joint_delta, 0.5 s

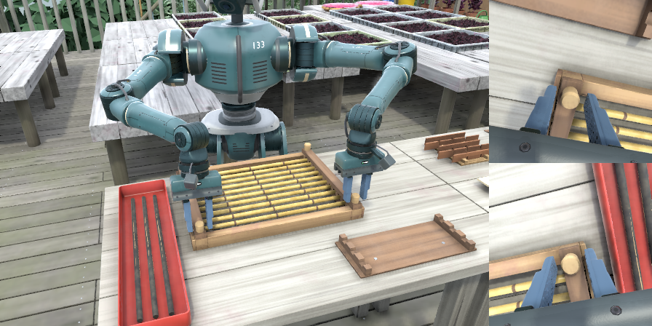R joints 82 22 -86 69 -107 78 35, 610 -113 864, 24 2 -97, 23 -97 3, 36. L joints 99 47 -110 88 -84 75 -128, 519 279 865, 2 0 -100, 23 -97 0, 36. Torso joints 341. Base. Camera 1347 -23 1429, -88 2 -48, 4 100 -2

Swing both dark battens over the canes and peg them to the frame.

R568521531548542581513500 L585518522534545586511500 B500500500
